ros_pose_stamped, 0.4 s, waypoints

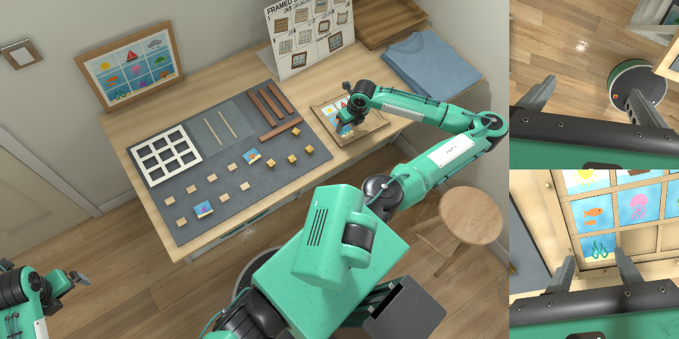R 347 -521 48, 1 1 -100, -22 -97 -1, 60. L 423 521 267, 0 0 -100, 0 -100 0, 110. Base. Camera 75 247 1188, 29 -30 -91, -67 -74 3
right_pose: {position: {x: 0.3467, y: -0.5207, z: 0.0483}, orientation: {x: -0.994, y: 0.112, z: -0.003, w: 0.005}}
right_gripper: {position: 0.0596}
left_pose: {position: {x: 0.4226, y: 0.5210, z: 0.2669}, orientation: {x: 1.000, y: 0.000, z: -0.001, w: 0.000}}
left_gripper: {position: 0.1100}
base: {forward: 0.0000, left: 0.0000, turn_left: 0.000}

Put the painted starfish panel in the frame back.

right_pose: {position: {x: 0.3624, y: -0.4367, z: 0.0701}, orientation: {x: -0.994, y: 0.112, z: -0.003, w: 0.004}}
right_gripper: {position: 0.0626}
left_pose: {position: {x: 0.4229, y: 0.5217, z: 0.2665}, orientation: {x: 1.000, y: 0.000, z: 0.000, w: 0.000}}
